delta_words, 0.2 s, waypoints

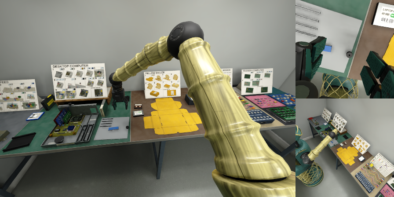R -207 534 656, 0 100 0, 100 0 6, 74. Base. Head -10 35. Camera 726, 0 57 82, 100 0 0

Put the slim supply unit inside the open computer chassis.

R down 1 away 1 tipaway 0 B540498452 E501500
